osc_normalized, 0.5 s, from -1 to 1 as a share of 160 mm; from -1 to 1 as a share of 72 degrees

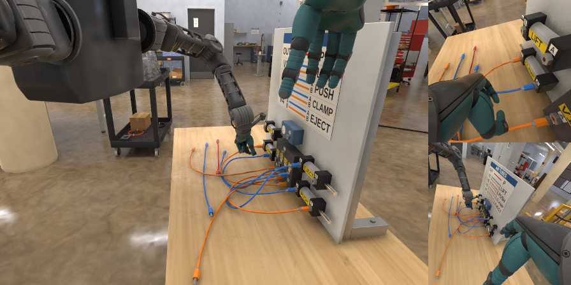R 511 -243 513, -17 7 -98, 39 92 0, 96, tips 15 -12 123, 21 106 124, 4 106 125, -13 107 122. L 395 418 81, 40 -8 -91, 49 -82 29, 9, tips 17 -30 106, 18 -64 108, 7 -43 74, -10 -40 66. Base. Camera 478 -629 575, -22 90 -38, 97 24 0

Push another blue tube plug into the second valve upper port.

[0.000, 0.000, 0.000, 0.000, 0.000, 0.000, -1.00, 0.000, 0.000, 0.000, 0.000, 0.000, 0.000, 0.000, 0.000, 0.000, 0.000, 0.000, 0.000, -0.320, 0.222, 0.049, 0.048, 0.053, 0.258, 0.81, 0.000, 0.000, 0.000, 0.000, 0.000, 0.000, 0.000, 0.000, 0.000, 0.000, 0.000, 0.000, 0.000, 0.000, 0.000]
